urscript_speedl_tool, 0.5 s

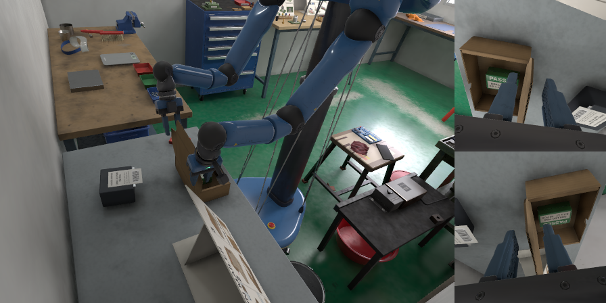R -139 647 869, 21 89 -40, 89 0 46, 36. L -18 653 631, -12 97 23, -89 0 -46, 36. Base. Camera 1621, 7 64 77, 99 -11 0

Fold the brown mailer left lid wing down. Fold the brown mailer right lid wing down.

speedl(in_tool([0.000, 0.000, 0.001, 0.00, 0.00, 0.00]), a=5) # right
rq_move(255) # right
speedl(in_tool([-0.001, 0.001, -0.001, 0.01, 0.00, 0.00]), a=5) # left
rq_move(255) # left
set_base([0.000, 0.000, 0.000])
